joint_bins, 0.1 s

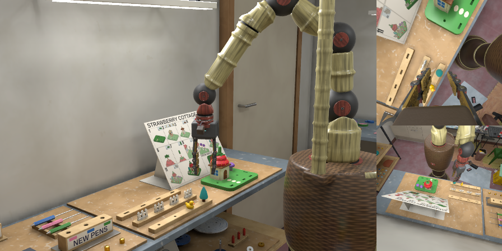R joints -43 4 39 103 -1 33 93, 373 319 148, 1 -1 -100, -75 -66 0, 47. Torso joints 260. Base. Camera -771 1320 645, 76 -61 -21, -63 -78 -1

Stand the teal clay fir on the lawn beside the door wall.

125 130 130 127 128 125 130 91 128 128 128 128
